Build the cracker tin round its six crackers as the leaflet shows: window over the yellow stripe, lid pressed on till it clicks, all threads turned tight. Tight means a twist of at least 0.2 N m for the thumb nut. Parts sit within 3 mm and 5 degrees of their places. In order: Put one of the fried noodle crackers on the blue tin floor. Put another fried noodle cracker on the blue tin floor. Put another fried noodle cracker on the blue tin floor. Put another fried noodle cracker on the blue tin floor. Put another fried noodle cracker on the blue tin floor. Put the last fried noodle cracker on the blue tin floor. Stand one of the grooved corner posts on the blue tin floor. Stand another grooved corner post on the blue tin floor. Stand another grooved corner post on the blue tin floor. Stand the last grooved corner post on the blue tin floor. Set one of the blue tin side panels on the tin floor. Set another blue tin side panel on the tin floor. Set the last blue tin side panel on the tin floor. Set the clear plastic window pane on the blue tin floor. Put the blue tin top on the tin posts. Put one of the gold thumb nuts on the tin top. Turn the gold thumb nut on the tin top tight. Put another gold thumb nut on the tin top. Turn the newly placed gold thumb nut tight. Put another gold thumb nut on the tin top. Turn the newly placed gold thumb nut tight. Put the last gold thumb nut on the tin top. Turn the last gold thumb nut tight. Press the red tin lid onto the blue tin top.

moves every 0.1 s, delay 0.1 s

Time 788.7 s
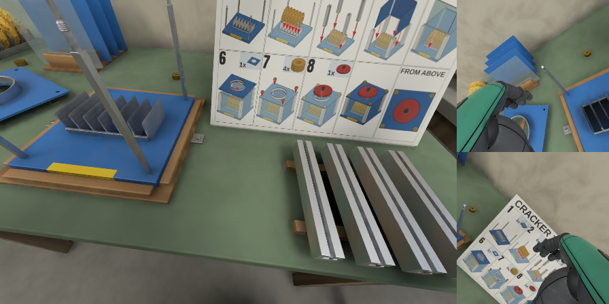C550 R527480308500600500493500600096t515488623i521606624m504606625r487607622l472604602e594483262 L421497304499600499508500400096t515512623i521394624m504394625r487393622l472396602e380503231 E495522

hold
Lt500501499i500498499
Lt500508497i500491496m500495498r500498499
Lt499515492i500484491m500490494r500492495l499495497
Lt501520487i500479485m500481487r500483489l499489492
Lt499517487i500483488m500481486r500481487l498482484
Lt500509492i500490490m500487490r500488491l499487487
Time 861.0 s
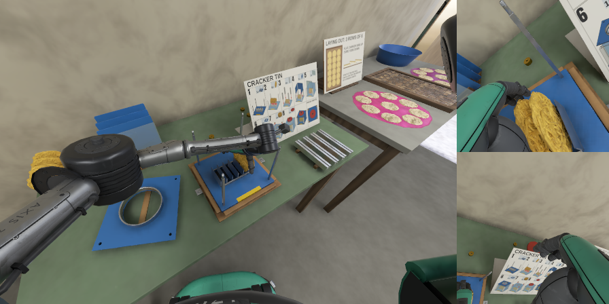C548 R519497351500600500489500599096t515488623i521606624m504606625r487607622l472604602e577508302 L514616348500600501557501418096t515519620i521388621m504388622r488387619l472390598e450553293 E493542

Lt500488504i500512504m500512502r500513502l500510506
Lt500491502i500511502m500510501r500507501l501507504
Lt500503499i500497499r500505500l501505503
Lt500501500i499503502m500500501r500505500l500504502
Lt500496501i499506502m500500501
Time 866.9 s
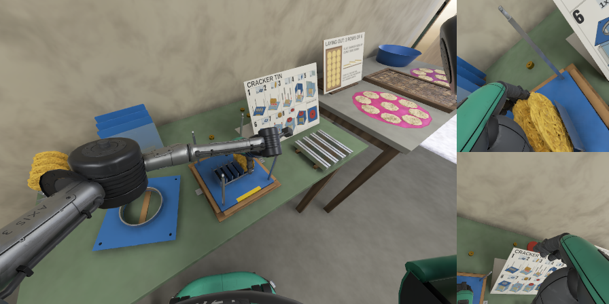C548 R519497351500600500489500599096t515488623i521606624m504606625r487607622l472604602e577508302 L514616348494600504555507417096t515512623i521397625m504402626r488405621l472404607e452555292 E493542

Li500510502
Lt500487503
Lt500489503
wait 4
L500498500
L500497500500500501500
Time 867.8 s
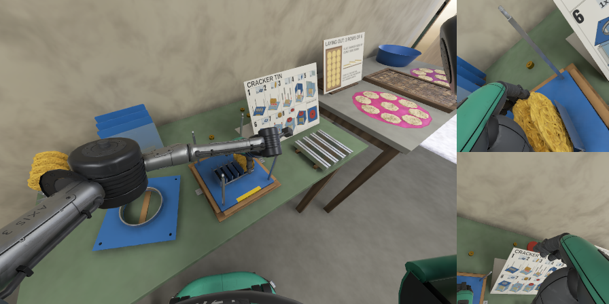C548 R519497351500600500489500599096t515488623i521606624m504606625r487607622l472604602e577508302 L514616348494600504555506417096t514511623i521397624m504403626r488405621l472404607e452555292 E493542

L502497499499500502500
L503499498499500504500
L503500498
L502502499
L500502500
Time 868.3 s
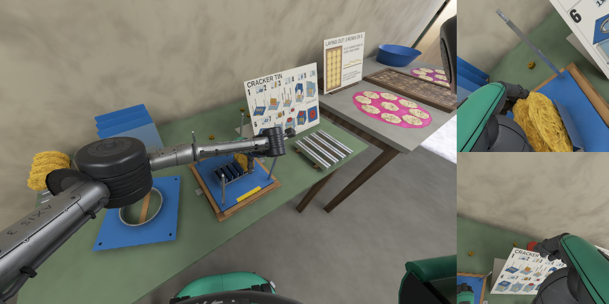C548 R519497351500600500489500599096t515488623i521606624m504606625r487607622l472604602e577508302 L515616348490599503555508417095t514510624i522397624m504403626r488405621l472404607e455554292 E493542

hold
Lt501490503
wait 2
L500500499
L501500498
hold
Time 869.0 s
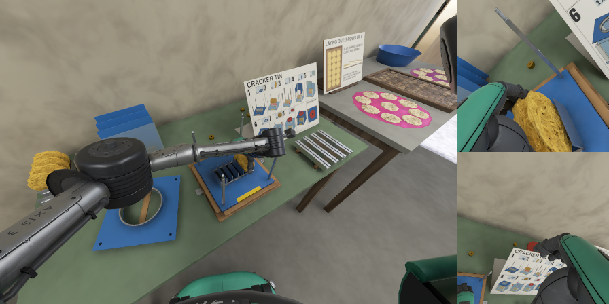C548 R519497351500600500489500599096t515488623i521606624m504606625r487607622l472604602e577508302 L515616347490599503555508417095t515510624i522397624m504403626r488405621l472404607e455555292 E493542

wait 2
Lt501493502i499508502
Lt500498501i500503501
Lt500501500i500499500m500499500r500499500
Lt500501499i500499500m500498500r500498500l500499499
Lt500501499i500499500m500497500r500497500l500498499
Lt500501499i500499500m500497500r500497500l500497499
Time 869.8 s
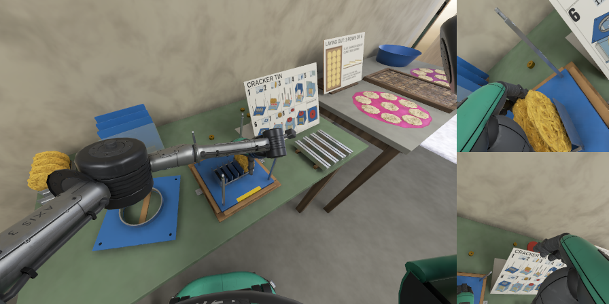C548 R519497351500600500489500599096t515488623i521606624m504606625r487607622l472604602e577508302 L515616347490599503555508417096t515513623i522393624m504401626r488403621l473405607e455555292 E493542

Lt500505497i500496499m500493500r500493500l499493497
Lt500509495i500493496m500487496r500487498l500490494
Lt500506497i500495497r500487497
Lt500501499
Lt501498501i500498498l500495497
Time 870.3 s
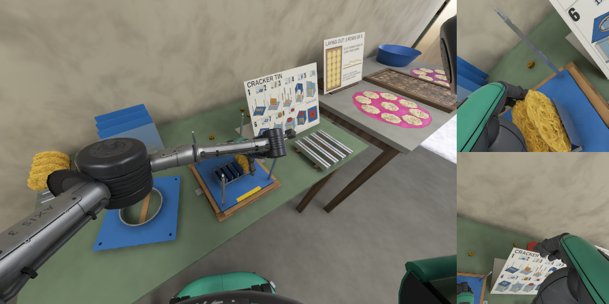C548 R519497351500600500489500599096t515488623i521606624m504606625r487607622l472604602e577508302 L515616347490599503555508417096t515520619i521391623m504388622r488388619l473397603e455555292 E493542

Lt500499501
Li500497498
Ll499496497
hold
Ll499497498
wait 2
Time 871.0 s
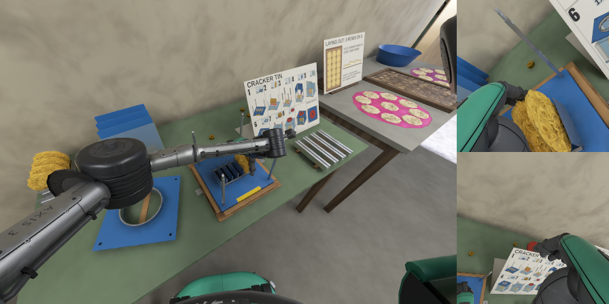C548 R519497351500600500489500599096t515488623i521606624m504606625r487607622l472604602e577508302 L515616347490599503555508417096t515519620i521392623m504387622r488388619l472392599e455555292 E493542

Lt500493503i500508502m500505503r500506503l500509505
Lt500488504i500513502m500511503r500511503l500514508
Lt500488504i500509501m500512503r500512502l500511506
Lt500502499i500498499m500511501r500507501l500504502
Lr500506500
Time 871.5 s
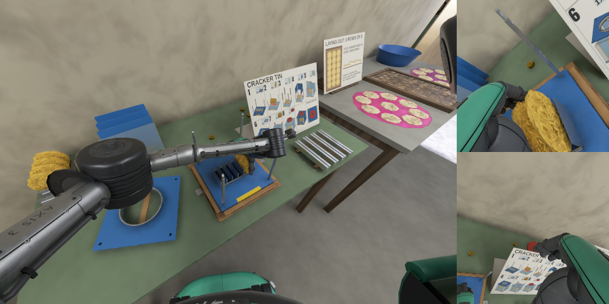C548 R519497351500600500489500599096t515488623i521606624m504606625r487607622l472604602e577508302 L515616347490599503555508417096t515511623i521400625m504399625r488399621l472402606e455555292 E493542

Lt501503499i500502501m500500501r500506500l500501501
Lt501496501i500509501m500499500r500503500
Lt500491502i500511501m500501500
Lt500499501i499500500m500499500r499500500l500495498
Lt500499500i500501501m501500500r500502500l500499500
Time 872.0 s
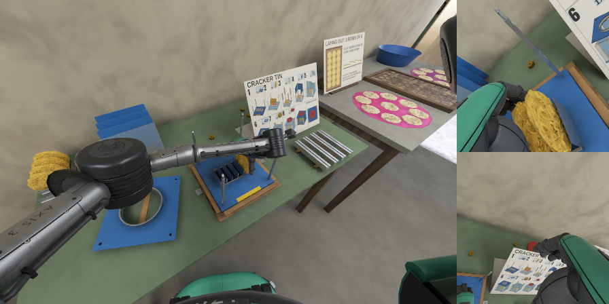C548 R519497351500600500489500599096t515488623i521606624m504606625r487607622l472604602e577508302 L515616347490599503555508417095t515512622i521402625m504402625r488404622l472403606e455555292 E493542

Lt500495501i500505501m500501500l500502501
Lt500490502i500508502m500503500
hold
Lt500493502i499509501m500502500r500501500l500502501
Li499511502
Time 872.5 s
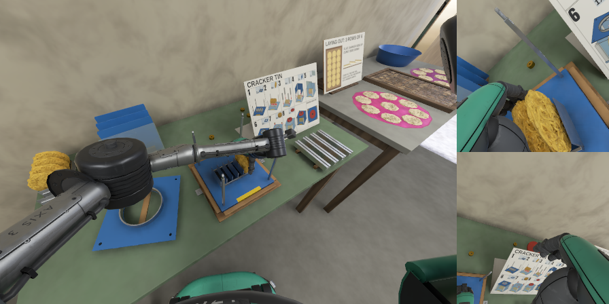C548 R519497351500600500489500599096t515488623i521606624m504606625r487607622l472604602e577508302 L515616347490599503555508417093t515510623i521400625m504404625r488406622l472405607e455555292 E493542

hold
Li500508501
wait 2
L499499501
L499498501
L499498502499500499500
